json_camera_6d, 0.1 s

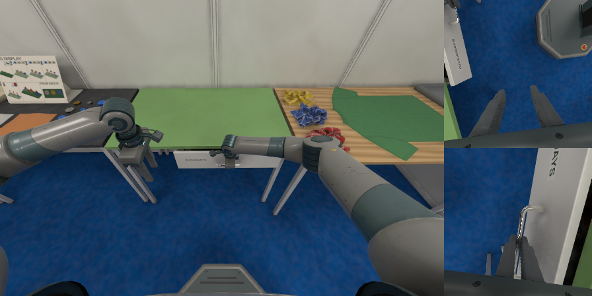R 37 101 943, 0 45 89, -2 -89 45, 10. L -263 87 612, 0 66 75, 1 75 -66, 51. Base. Head 0 48. Camera 1467, 0 -67 -74
{"right": {"position": [0.037, 0.101, 0.943], "rotation": [-1.000, 0.015, -0.013, -0.019, -0.891, 0.454], "gripper": 0.010}, "left": {"position": [-0.263, 0.087, 0.612], "rotation": [1.000, -0.010, 0.011, 0.015, 0.750, -0.662], "gripper": 0.051}, "base": [0.000, 0.000, 0.000], "head": [0.001, 0.838]}

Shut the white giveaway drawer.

{"right": {"position": [0.038, 0.095, 0.949], "rotation": [-1.000, 0.009, -0.007, -0.011, -0.898, 0.440], "gripper": 0.007}, "left": {"position": [-0.263, 0.087, 0.612], "rotation": [1.000, -0.010, 0.011, 0.015, 0.749, -0.663], "gripper": 0.051}, "base": [0.000, 0.000, 0.000], "head": [0.001, 0.838]}
